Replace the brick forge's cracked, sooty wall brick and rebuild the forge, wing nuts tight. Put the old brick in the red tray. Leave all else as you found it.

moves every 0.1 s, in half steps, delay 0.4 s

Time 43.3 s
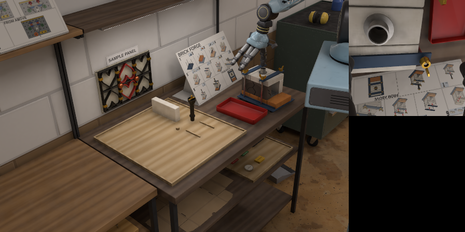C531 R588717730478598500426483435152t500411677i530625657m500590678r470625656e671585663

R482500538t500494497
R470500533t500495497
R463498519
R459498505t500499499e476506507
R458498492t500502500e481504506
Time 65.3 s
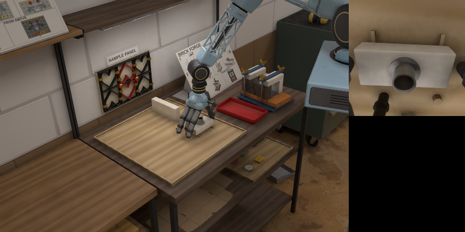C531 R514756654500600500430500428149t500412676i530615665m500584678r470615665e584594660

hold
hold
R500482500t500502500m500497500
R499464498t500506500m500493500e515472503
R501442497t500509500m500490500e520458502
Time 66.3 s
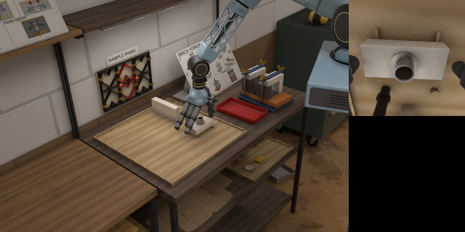C531 R514749653500600500430500428133t500420676i530622659m500576678r470622659e586589660

R579456549497502502500t500507499m500488500
R583466552497504502500t500508500m500488500e592472512
R584472554t500509500m500488498e591480510
R584474554t500509500m500488492e586480506
R585474553498502501500t500510500m500489488e584482502
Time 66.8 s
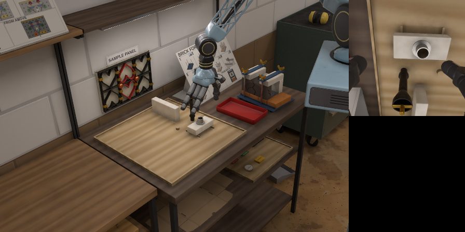C531 R524728660499600500430500429107t500430676i530622659m500560678r470622659e600571661

R585474553498504501500t500509500m500489484e585482500
R586474554498504501500t500509500m500490489e583486496
R585474553t500509497m500490494e584488494
R585476553498504501500t500511492m500490498e583490492
R585474553t500512487m500494499e579490489
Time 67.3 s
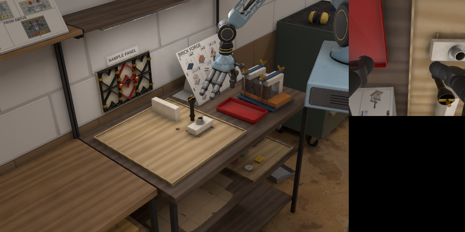C531 R547720674498600499428497430076t500441676i530622659m500541671r470622659e625564663

R585474553t500511484m500496499e575494487
R586476554498502501500t500510488m500498500e574496485
R586484554498504501500t500509493e571504487
R583494552t500507498e563512489
R565516541500502500500t500506500
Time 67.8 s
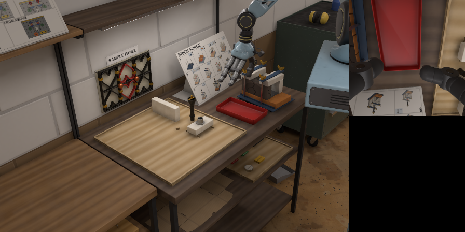C531 R573712690496600497426495433044t500459667i530622659m500526660r470622659e652560660

R545536527500502500500t500495503m500498499
R522542515t500503501i500503497m500500499r500503497
R507534505m500501500
R500520500t500505499m500501500
hold
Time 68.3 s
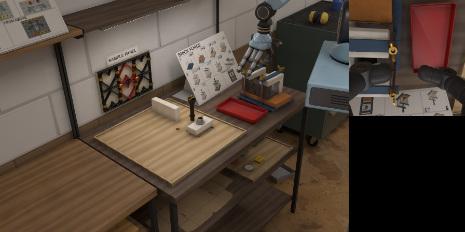C531 R592710703495600496425494434032t500470657i530622659m500525660r470622659e666562658

Ri500504496
Rr500504496
hold
R500502500500496500500
R500504500500490500500
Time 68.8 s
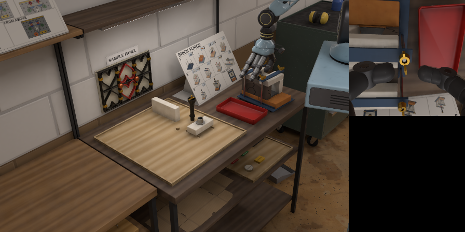C531 R595718705495600496425494434029t500472658i530622659m500525660r470622659e666567660

R502508499500484500500
R501512497500482500500e509520504
R501516497500484500500
R502522499500490500500
R500526500
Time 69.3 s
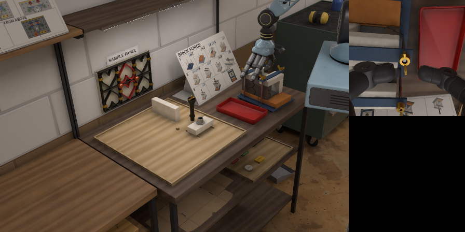C531 R595718705496600496428494431029t500473658i530622659m500525660r470622659e666568660

R500528500
R500518500
hold
hold
hold
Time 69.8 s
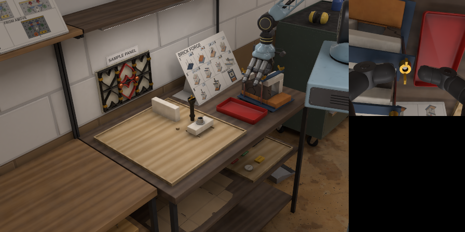C531 R595724705496600495435494424029t500473658i530622659m500525660r470622659e667573661

Rt500501500i500503498m500499500r500502498
Rt500505500m500496500
hold
Rm500496500r500503497
Rt500503500m500496500
Rt500503500m500496500
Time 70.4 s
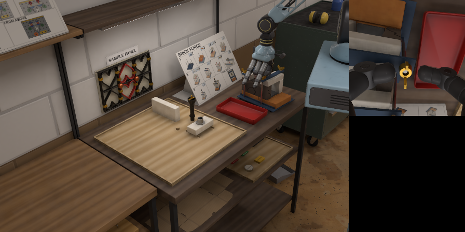C531 R595726705496600496435494424028t500473658i530623659m500525660r470622659e666574662

Rt500503500m500496501
Rt500504500m500496501
Rt500499500m500495500
Rm500498500
Rt500501499i500498501m500497498r500503497
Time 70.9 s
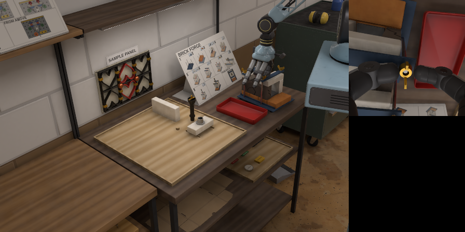C531 R595726705496600496435494424017t500478658i530625657m500519660r470621661e666574662

Rt500504498i500493506m500496497r500499501
R500500500500498500500i500493506r500496503
R500498500500494500500i500492506m500496498r500494504
R500496500500488500500i500492506r500494504
R500492500500480500500i500492506r500492505
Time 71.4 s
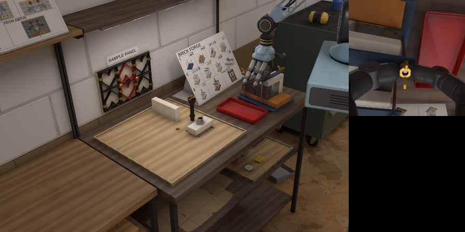C531 R595725705496600496435494424013t500479658i530623658m500515660r470620661e666574662

R499490498500472500500i500492505r500492505
R499488498500470500500i500492505r500492505e511504499
R500484500500470500500i500492505r500492505e512504498
R500480500500476500500i500493504r500493504
R498478497500484500500
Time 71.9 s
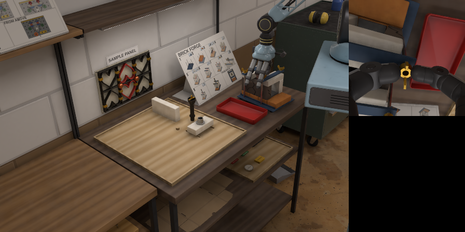C531 R595724705496600495445494417012t500480658i530612667m500515660r470611667e667575662

R489482488
R476490479499502498500
R459508461499508498500e472494507
R445524448500510500500e460502511
R435534438500512500500e446504515
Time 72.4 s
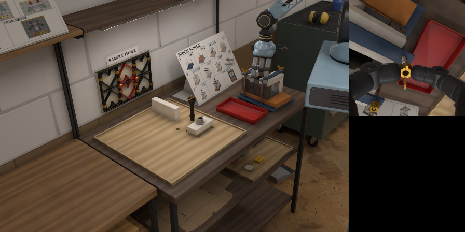C531 R595720704497600495464494407012t500480658i530601673m500515660r470601673e669574661

R431538431500514500500e436506516
R427538429500514500500e431510516
R427538429500512500500
R427538429500512500500
R428538431500514500500e421516511
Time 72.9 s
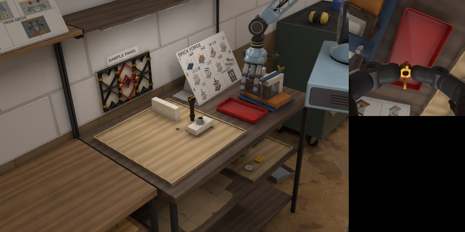C531 R581724691498600495456494410012t500480658i530601673m500515660r470601674e660573663

R425538430498514501500e424522509
R428538431498514501500e418522505
R428538431501512502500e414526503
R427540429501512502500e415528500
R428540431500514500500e416532498
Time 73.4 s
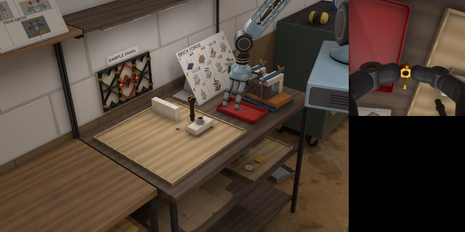C531 R562735672497600495445494417012t500480658i530601673m500515660r470601674e638576667

R431540431500514500500e418534494
R437544439500512500500e424540493
R449550451500508500500e436546493
R470554471501504502500e459548496
R489554488e479550500
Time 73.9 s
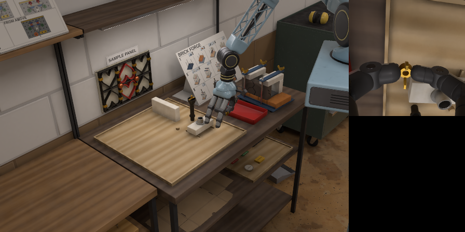C531 R542746653497600495434494425012t500480658i530601673m500515660r470601674e615583667

R499542498e488536500
R500530500e490524499
Re497512499
R503506501
hold
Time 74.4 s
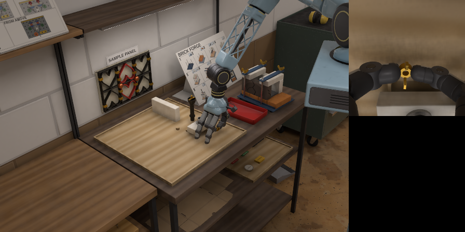C531 R533760644496600496430494428012t500480658i530601673m500515660r470601674e600596666

hold
Rm500497499
Rt500501500i500499500m500499500r500499500
Rt500499500i500501500m500501500r500501500
Ri500500501r500500501
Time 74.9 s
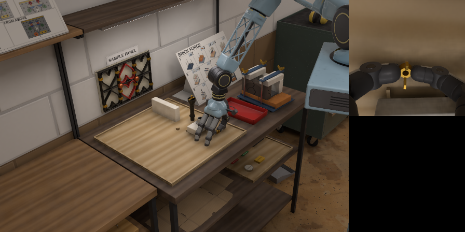C531 R533763644494600495431492428012t500480658i530602672m500515660r470602673e601599666

Rt500498500i500500501r500499500
Ri500499501m500501500r500499500
Rt500496500i500498500m500503500r500498501
Rt500494500i500505496m500508500r500505497
R500502500t500495500i500511492r500511493
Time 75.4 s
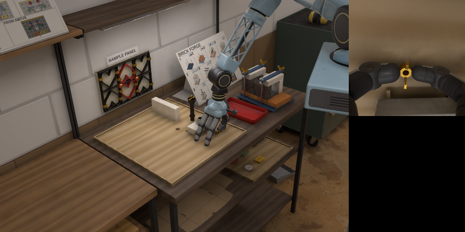C531 R533763644495600495431493428014t500479658i530605672m500516660r470604672e601599666

Rt500497500i500514491r500513491
Ri500514490r500517487
Ri500510493r500512491
R500498500i500507495
R500484500
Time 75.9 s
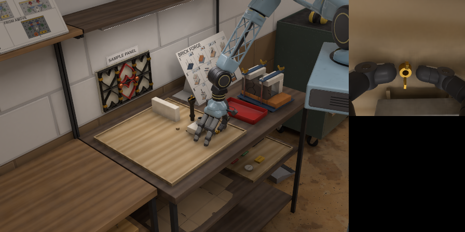C531 R533763644495600495431493428026t500474657i530611667m500523660r470610668e600599666

R501464502
R504442507i500501499e522456501
R509430516
R523430540500502500500i500502498
R536436563e565452504
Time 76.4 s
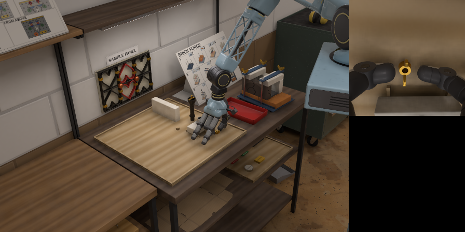C531 R533761644496600496431494428028t500473658i530623658m500524660r470625657e600598665

R542446577497504499500e577464506
R546454584i500503497e577476506
R545460587500502500500e575484506
R547462586500502500500e571486503
R547462586500504500500e567488501
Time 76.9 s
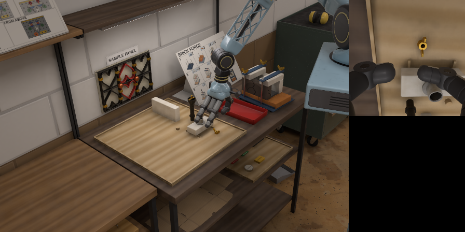C531 R538743654496600496430494429028t500473658i530623659m500524660r470625657e610583666

R547462586e566492499
R546462584500504500500e556494498
R546460584e554496497
R544460585502502499500e551498496
R547462586502504499500e546500497
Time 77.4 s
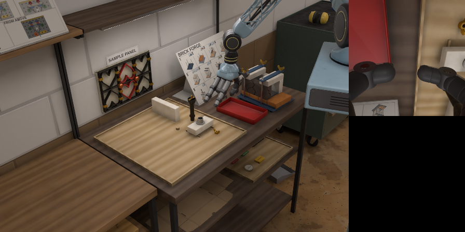C531 R551732678495600496428494431028t500473658i530623659m500524660r470625657e630578667

R547462586e539500496
R546462584500502500500e535502496
R546462584500504500500e530504497
R545466583e527510499
R539482572e517518502
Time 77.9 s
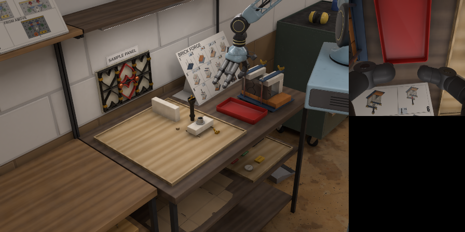C531 R563721702495600496426494433028t500473658i530623659m500524660r470625657e645577666

R530500557502502499500e507524505
R518516536e500522504
R508524514
R501518502
R500506500
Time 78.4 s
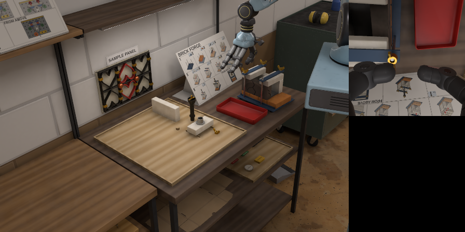C531 R575714723495600496425493434028t500473658i530623659m500524660r470625657e654580666

hold
hold
R499500498500496500500
R499502498500490500500
R500506500500482500500
R502508499500478500500
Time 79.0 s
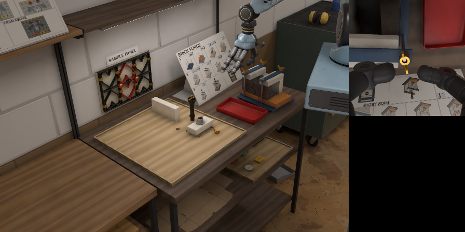C531 R577718727495600496424494435028t500473658i530623659m500524660r470625657e653584667

R502510499500478500500
R502510499500480500500
R500514500500486500500
R500518500500492500500
R500524500e496520505
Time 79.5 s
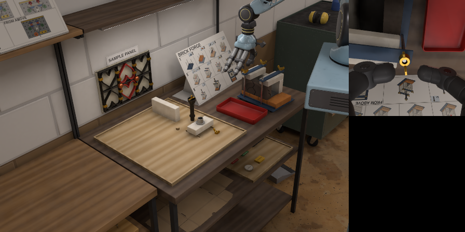C531 R577719726496600496433494426028t500473658i530623659m500524660r470625657e653586667

R499526498e498520504
R499518498e499516503
hold
hold
hold
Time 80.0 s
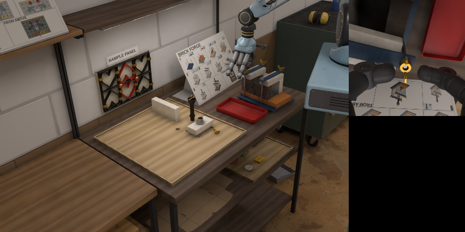C531 R577723726496600495442494419028t500473658i530623659m500524660r470625657e653590668

Rt500502500i500502498m500498500
Rt500505500m500495500
Rt500505500
Rt500504500m500495500
Rt500503500m500495500
Rt500503500m500495500
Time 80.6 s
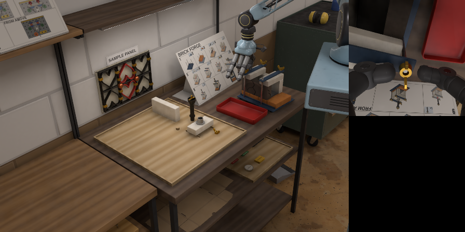C531 R577726726496600495442494419027t500473658i530622659m500523660r470625657e653592668

Rt500503500m500495500
Rt500504500m500495500
Rt500500499m500498499
Rt500501498i500500499m500496497r500497503
Rt500502498i500496503r500493506
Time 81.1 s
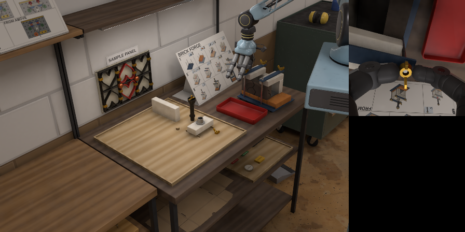C531 R577726726496600495442494419013t500479658i530622660m500515661r470625657e653592668

R500498500500494500500t500504498i500494505m500495497r500491508
R500496500500488500500i500495504r500492507
R500492500500480500500i500497502r500493505
R500490500500474500500r500495504
R500486500502470499500i500499501r500496503
R499484498502470499500i500501499r500495503
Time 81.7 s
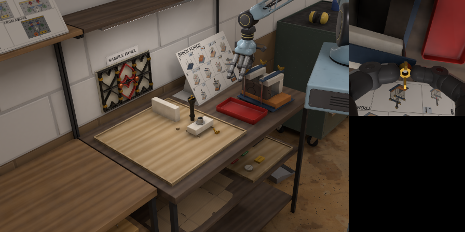C531 R577725726496600495445494416012t500479658i530614666m500514659r470617664e653592668

R499480498500476500500r500498501
R499476498500482500500e506494499
R497468490i500498501r500497501e508486498
R492466477500500500500i500496503r500495503
R480484454500508500500
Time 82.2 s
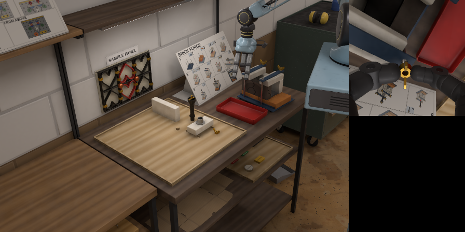C531 R577722726498600495467494406012t500479658i530610669m500514659r470609669e653591668

R472510431499512498500i500497502r500494503
R466530416497514499500i500501499m500495499r500496502e487490501
R463540411498514501500e485496502
R466544409500514500500i500501499r500498501e480496502
R464542408500514500500i500498501m500495498
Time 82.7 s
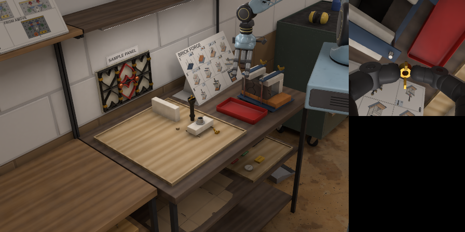C531 R574716719498600495469495405012t500479658i530608671m500514659r470605671e655585666

R464544408498514501500
R462544409498514501500i500497502e459502505
R464544408498512501500e455506505
R464544408500512500500e452506504
R464542410500514500500e445510504
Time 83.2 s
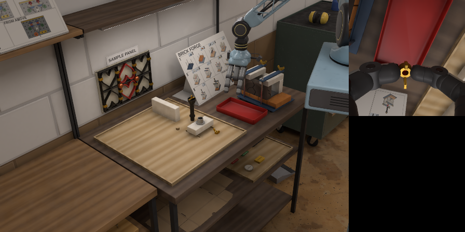C531 R563729692498600495455495411012t500479658i530606671m500514660r470600674e646582667

R464544410498514501500e442512503
R464542408498514501500e436516502
R464542408500514500500e434522501
R464544408500514500500e436528500
R464544410498514501500e437536499
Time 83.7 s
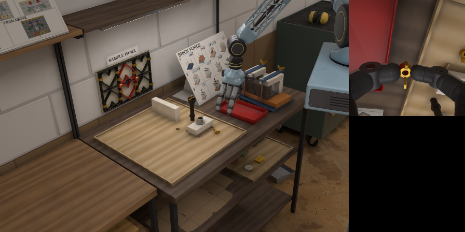C531 R553741667497600495443494418012t500479658i530604672m500514660r470600674e631584668

R469542418500512500500e446540499
R472540431500510500500e458546499
R479540452500508500500
R490538474
R497532490
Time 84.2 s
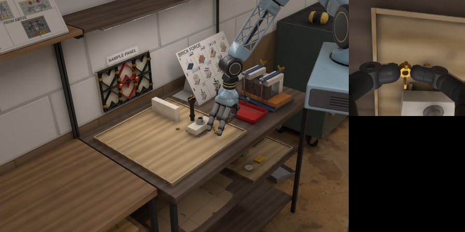C531 R545752645496600495434494425012t500479658i530604672m500514660r470600674e617590668

R501526497
R501514502
R503508501500500500500
hold
hold
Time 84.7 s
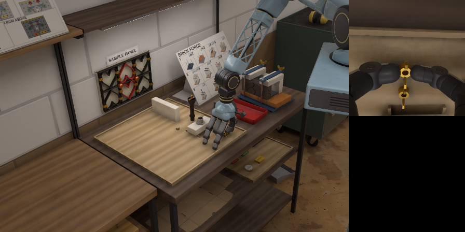C531 R541762636496600496430494428012t500479658i530604672m500514660r470601674e608601668

Rt500502499i500500499m500496498r500498501
Rt500501500i500499500m500499500r500499500
Rt500499500i500500501m500501500r500500501
Ri500498501r500500501
Rt500499500i500498501r500499501
Rt500498500i500499501m500501500r500500499
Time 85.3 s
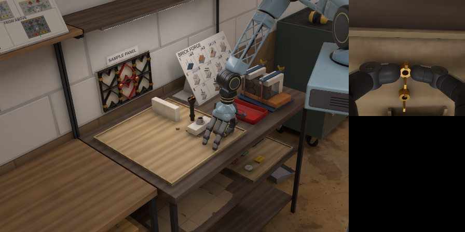C531 R541763636494600495430492429012t500479658i530605672m500514660r470602673e610602668

Rt500496500i500499501m500503500r500501499
Rt500492499i500504497m500509499r500504497
Rt500491500i500506496r500510493
Rt500492500i500516488r500513491
Rt500494501i500515489r500517487
